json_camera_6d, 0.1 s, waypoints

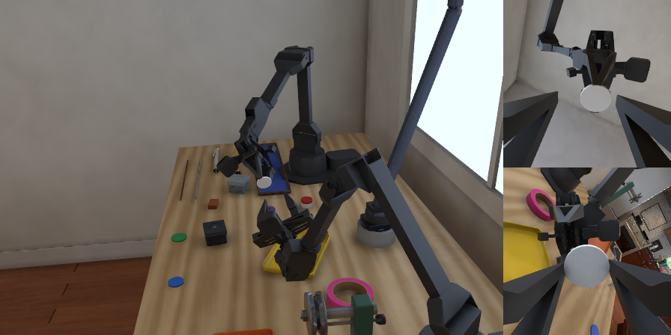R 27 33 1187, 17 65 -74, -50 -59 -63, 37. L 58 79 1154, -19 -75 64, -86 44 25, 50. Camera 689, -6 -92 -40
{"right": {"position": [0.027, 0.033, 1.187], "rotation": [0.846, -0.481, -0.229, -0.505, -0.585, -0.635], "gripper": 0.037}, "left": {"position": [0.058, 0.079, 1.154], "rotation": [0.468, 0.501, 0.728, -0.863, 0.436, 0.255], "gripper": 0.050}}

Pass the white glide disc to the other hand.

{"right": {"position": [0.028, 0.034, 1.188], "rotation": [0.848, -0.479, -0.228, -0.501, -0.583, -0.639], "gripper": 0.035}, "left": {"position": [0.048, 0.070, 1.155], "rotation": [0.469, 0.503, 0.725, -0.862, 0.439, 0.253], "gripper": 0.050}}
